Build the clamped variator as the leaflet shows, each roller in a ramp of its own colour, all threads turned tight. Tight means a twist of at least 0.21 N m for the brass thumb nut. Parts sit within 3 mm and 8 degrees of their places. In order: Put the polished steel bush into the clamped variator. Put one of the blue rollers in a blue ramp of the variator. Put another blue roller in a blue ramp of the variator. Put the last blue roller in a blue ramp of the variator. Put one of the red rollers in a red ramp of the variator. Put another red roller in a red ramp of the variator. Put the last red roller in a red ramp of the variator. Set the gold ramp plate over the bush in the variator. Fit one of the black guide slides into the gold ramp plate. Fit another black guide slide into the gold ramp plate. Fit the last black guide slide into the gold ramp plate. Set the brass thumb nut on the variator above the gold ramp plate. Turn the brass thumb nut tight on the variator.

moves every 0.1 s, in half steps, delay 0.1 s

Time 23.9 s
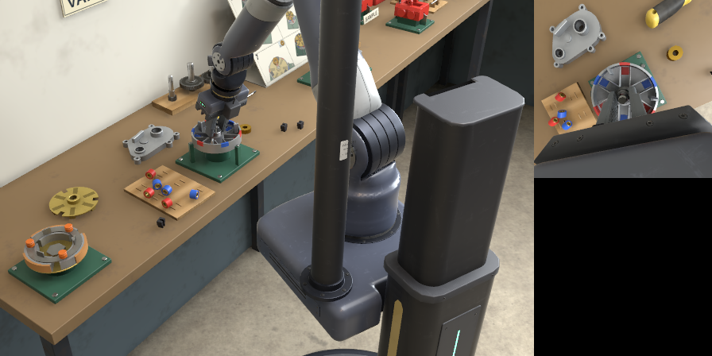C535 R467704584477594526575500566023e511578535

hold
hold
hold
hold
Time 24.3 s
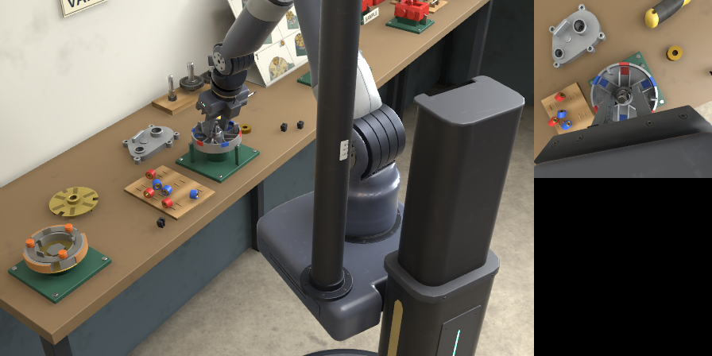C535 R467704584477594526575500566034e511577535

hold
R500484500
R500464498500500500491
R494450481500496500500
R484450458498490498500
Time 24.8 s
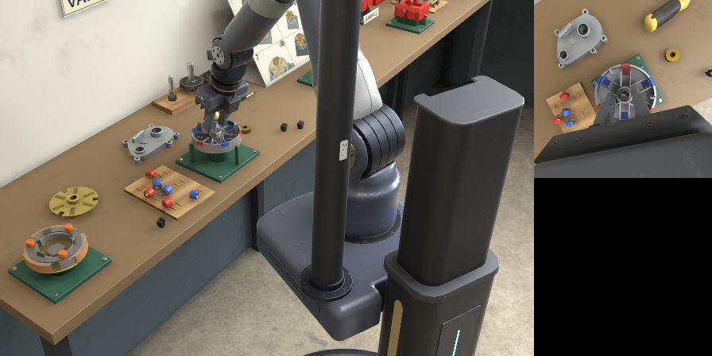C535 R466698583477594526574500567025e514575530

R471460429498482498500
R459470403498474498500
R455482393498472498500
R457490399498472498500
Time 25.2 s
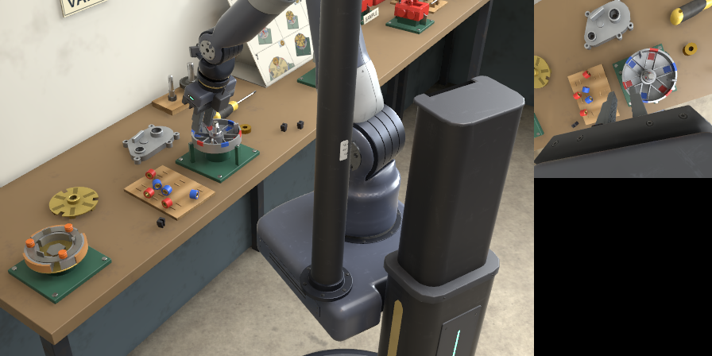C535 R459691565475595521562499579025e517571519

R463498410498474498500
R470504423498478500500
R477512442498482500500
R485518462498486500500
